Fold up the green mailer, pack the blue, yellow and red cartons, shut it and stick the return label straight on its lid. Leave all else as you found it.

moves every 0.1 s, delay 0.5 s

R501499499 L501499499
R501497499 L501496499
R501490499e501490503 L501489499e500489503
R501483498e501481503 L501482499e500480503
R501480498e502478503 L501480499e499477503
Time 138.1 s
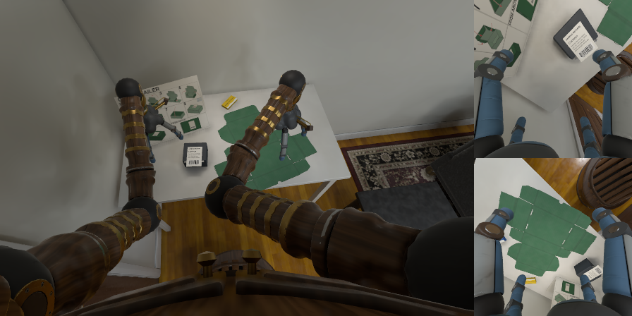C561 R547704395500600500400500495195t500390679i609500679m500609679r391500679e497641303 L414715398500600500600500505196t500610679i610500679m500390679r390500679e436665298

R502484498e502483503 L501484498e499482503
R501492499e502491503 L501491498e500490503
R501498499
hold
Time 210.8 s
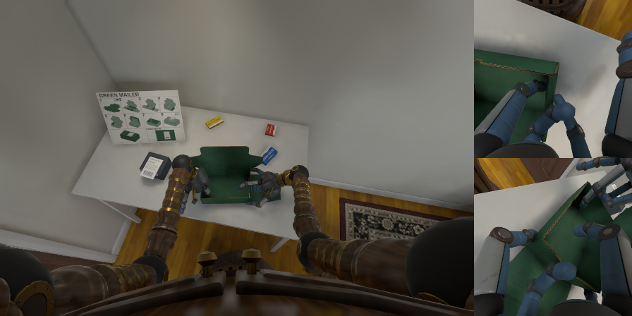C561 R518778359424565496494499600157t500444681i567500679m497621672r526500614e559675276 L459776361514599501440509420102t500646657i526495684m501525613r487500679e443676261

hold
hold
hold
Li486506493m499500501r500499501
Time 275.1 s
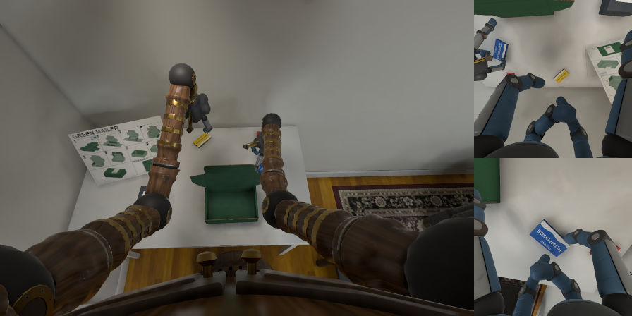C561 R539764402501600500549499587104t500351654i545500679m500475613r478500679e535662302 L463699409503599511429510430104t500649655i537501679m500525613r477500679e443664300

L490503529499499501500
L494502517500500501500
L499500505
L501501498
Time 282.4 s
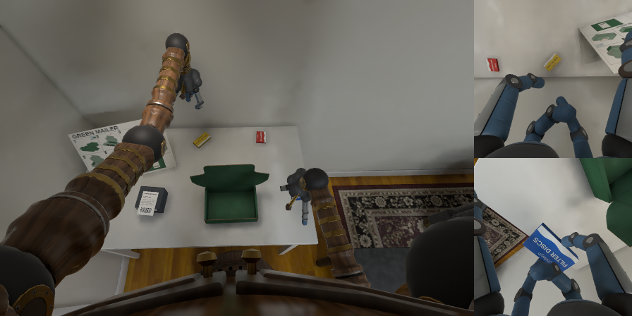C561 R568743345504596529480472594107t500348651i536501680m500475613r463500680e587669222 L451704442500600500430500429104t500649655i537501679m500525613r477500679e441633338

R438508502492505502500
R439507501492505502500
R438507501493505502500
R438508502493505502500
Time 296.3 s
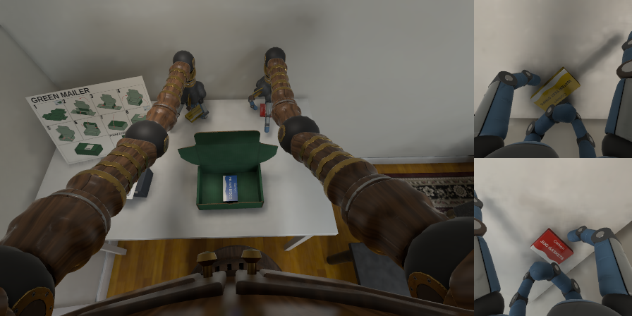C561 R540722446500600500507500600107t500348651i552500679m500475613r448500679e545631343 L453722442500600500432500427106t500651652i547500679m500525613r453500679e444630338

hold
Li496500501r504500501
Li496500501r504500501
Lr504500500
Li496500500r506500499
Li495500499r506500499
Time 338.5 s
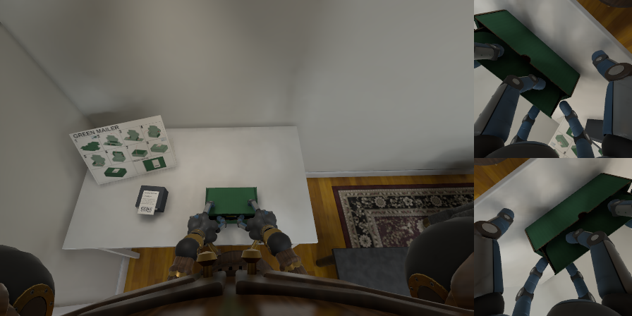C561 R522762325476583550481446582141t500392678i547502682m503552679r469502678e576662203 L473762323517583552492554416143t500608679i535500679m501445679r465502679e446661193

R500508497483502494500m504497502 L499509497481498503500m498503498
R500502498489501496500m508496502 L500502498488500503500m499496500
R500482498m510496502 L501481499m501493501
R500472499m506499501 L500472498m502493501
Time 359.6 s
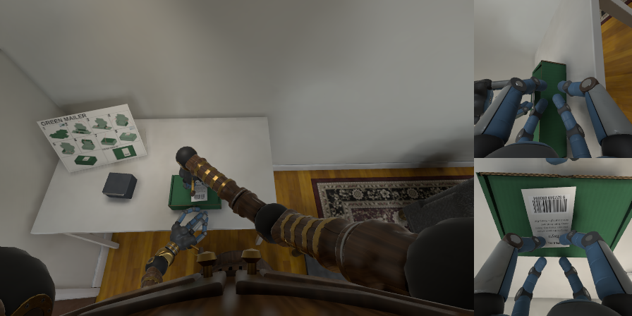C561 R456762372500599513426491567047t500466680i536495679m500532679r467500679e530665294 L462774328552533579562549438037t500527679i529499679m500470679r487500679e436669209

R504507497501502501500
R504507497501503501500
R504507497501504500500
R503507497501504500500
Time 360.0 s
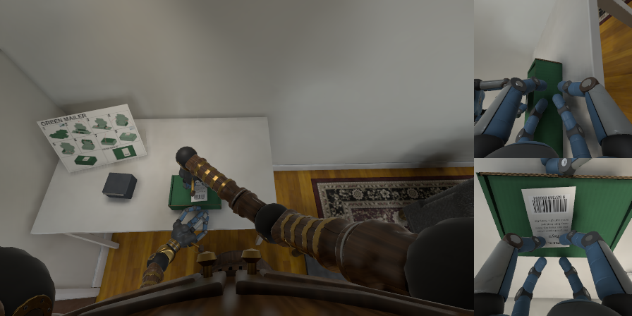C561 R456762372500599513426491567047t500466680i536495679m500532679r467500679e530665294 L462776330553534578561548438037t500527679i529499679m500470679r487500679e436670212

R503507497501504500500t500502499i493509499
R504507496501504500500t500505498i489515498
Rt500506497i486516497
R502505499t500504498i490514498
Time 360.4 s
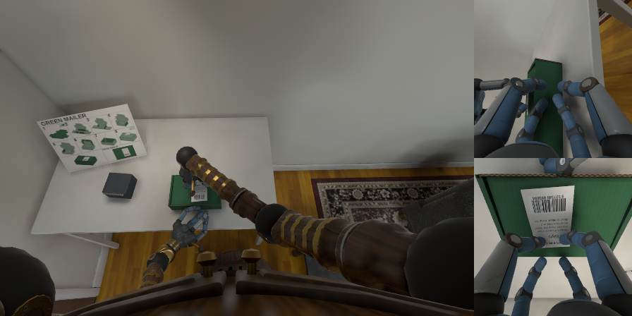C561 R456762372500599513429491570046t500466680i537494679m500532679r467500679e529665294 L462776330553534578561548438037t500527679i529499679m500470679r487500679e436670212

Rt500501500i497505500
Rt500496503i505494502
R501503498500500501500t500491505i509488502
R501504493496496501500t500488506i513484502
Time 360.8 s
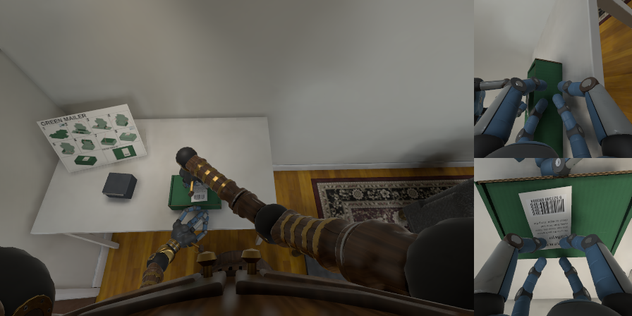C561 R457763371501599513432491573042t500471677i527506677m500532679r467500679e529665294 L462776330553534578561548438037t500527679i529499679m500470679r487500679e436670212

R502506486492493501500t500485507i513484501
R503506480494496500500t500483507i515484501
R504506475497499500500t500482506i512491502
R505507473t500483504i501504501 Lm500499501
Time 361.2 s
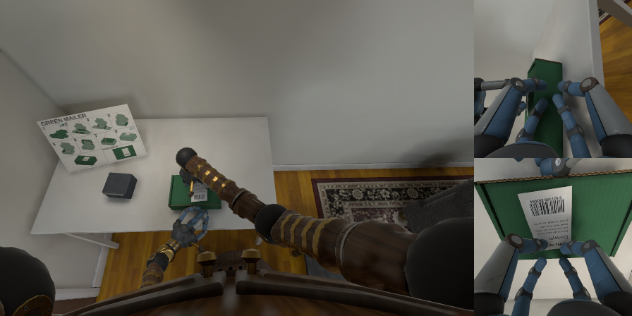C561 R457763371501599513432491573041t500472677i526506678m500532679r467500679e529665294 L462776330553534578561548438037t500527679i529499679m500470679r487500679e436670212

R506508473t500485502i491516501 Lm500498502
R505508474t500490500i488516500 Lm501498502
R504507474499500501500t500497499i489516500 Lm501497502
R504507475t500505499i489513498
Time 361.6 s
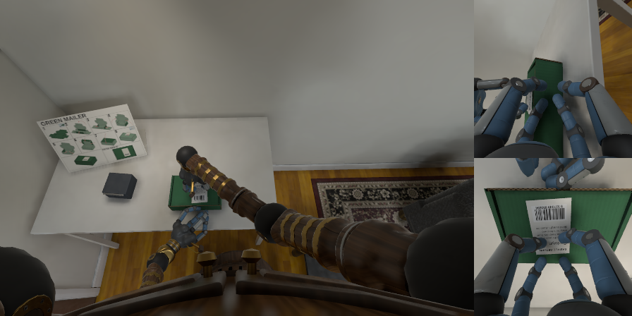C561 R457763365500600505428497569045t500467680i541487679m500532679r467500679e530665292 L462776330553534578561548438037t500527679i529499679m500471678r487500679e436670211

R504504477t500511499i494506499 L501499499m501496501
R504493486t500515499i503494501m501501500 L500499495500501500500m501496501
R505481498t500501501i509487501 L498498490500502500500m501496500
R514471508 L490493490500503500500m500500499
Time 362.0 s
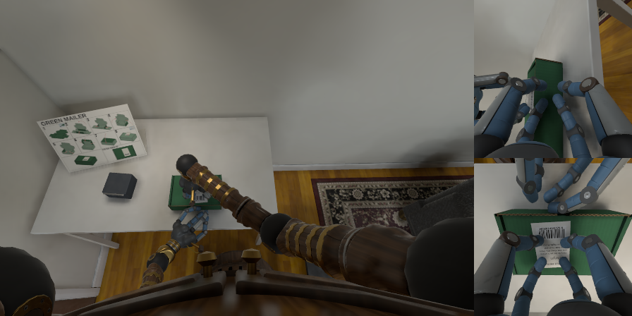C561 R458764355500600504428497569052t500461679i529506678m500532679r467500679e534669286 L462776330552534578562548438037t500527679i529499679m500471679r487500679e436670212

R527470512 L481488494499503499500m500502499
R538473513 L475484497498503499500m499503499e479495493
R544475513 L473482499498503498500e476494494
R545475513 L472481500498503498500
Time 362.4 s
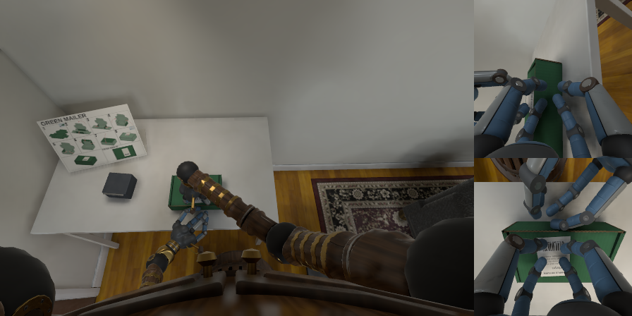C561 R459760350499600504428497569039t500474678i527505678m500532679r467500679e538671281 L461776328554534577561548437040t500527679i529499679m501467680r487500679e436670210

R545475514 L471481500498504498500
R545475514 L470481500498504499500
R542477512 L473482500498503499500
R527486508 L484489500
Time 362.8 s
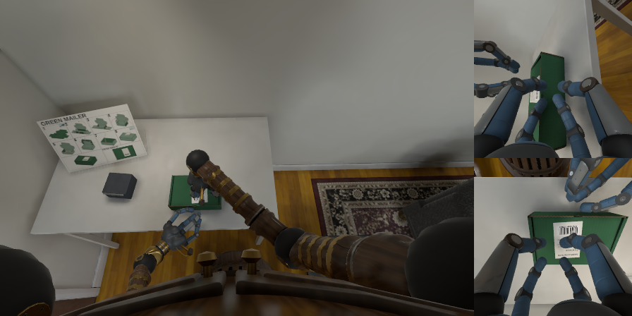C561 R473748356499600504428497569045t500468679i532500679m500533679r467500679e546673277 L451769326558535574559545433038t500527679i529499679m500470679r487500679e428667207

R511496502 L496496500
hold
R501499499500500499500
L498497497
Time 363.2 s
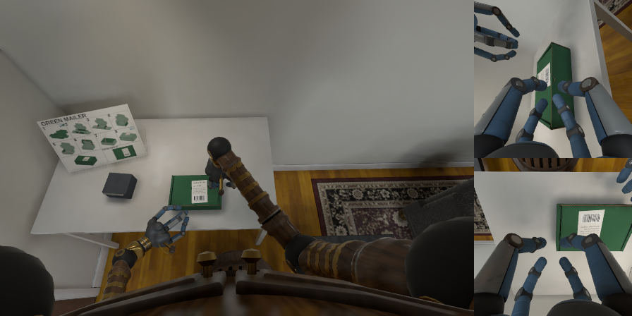C561 R490739361499600504428496569045t500468679i532500679m500533679r467500679e551675274 L439762326562536569556542428038t500527679i529499679m500470679r487500679e421666206

L484486490e490493489
L469474482e484487480
L462469478e484484477
L464470479e486485481
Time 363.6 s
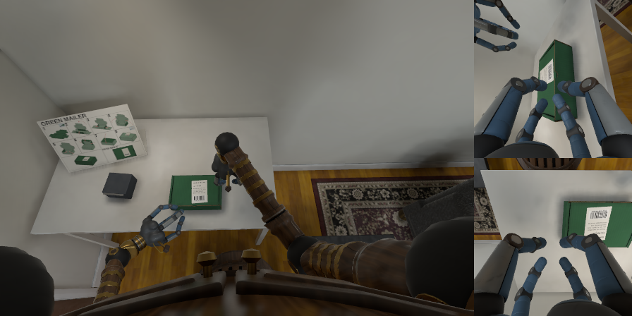C561 R494736363500600504428497569045t500468679i532500679m500533679r467500679e552675273 L437761327563536569556541428038t500527679i529499679m500470679r487500679e419665205

L479481487
L494493496
hold
hold
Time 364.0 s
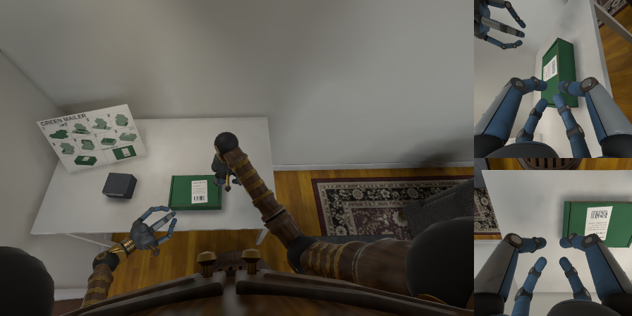C561 R494736362500600504428497569045t500468679i532500679m500533679r467500679e552675273 L425751320562537569556541428037t500527679i529499679m500470679r487500679e413660197

hold
hold
L501499498
L501499498
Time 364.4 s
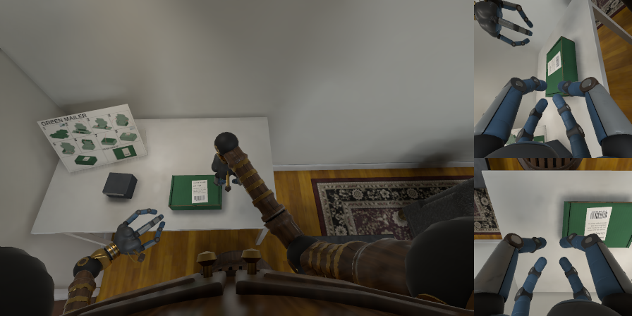C561 R495736363500600504428497569045t500468679i532500679m500533679r467500679e552675274 L419747318563536569556541428037t500527679i529499679m500470679r487500679e411657195

hold
R501500499
hold
hold
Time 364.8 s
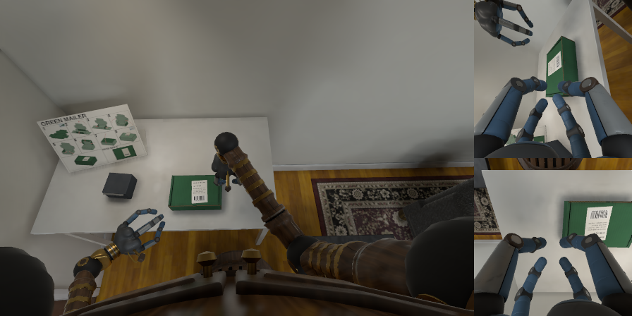C561 R495736363500600504428497569045t500468679i532500679m500533679r467500679e552675274 L419747317563536569556541428037t500527679i529499679m500470679r487500679e411657195

hold
hold
hold
hold
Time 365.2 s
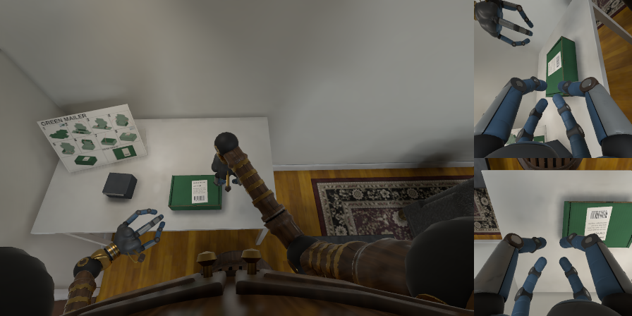C561 R494737363500600504428497569045t500468679i532500679m500533679r467500679e552675274 L419747317563536569556541428037t500527679i529499679m500470679r487500679e411657195

hold
hold
hold
hold
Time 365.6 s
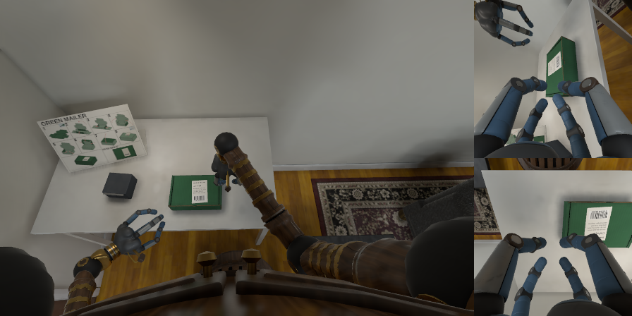C561 R494737363500600504428497569045t500468679i532500679m500533679r467500679e552675274 L419747317563536569556541428037t500527679i529499679m500470679r487500679e412657195

done
